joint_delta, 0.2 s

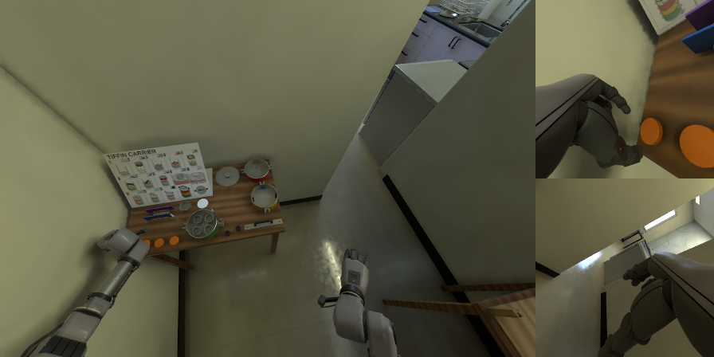R joints -29 12 132 159 54 -170, 362 -267 156, 25 -40 -88, 96 2 27, 96, tips 15 -12 123, 26 105 124, 5 106 125, -16 106 122, -40 102 103. L joints -16 40 77 -7 -68 75, 263 682 59, -32 20 -93, -35 -93 -8, 32, tips 15 -14 124, 23 -78 126, 5 -43 74, -11 -40 66, -27 -37 59. Torso joints 587. Base. Head 12 58. Camera 228 14 886, 53 11 -84, 21 -98 0

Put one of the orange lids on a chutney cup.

R500502500500501501500t500500500 L514486471485518497500t500500500i499500500m500500500r500500500l500500500
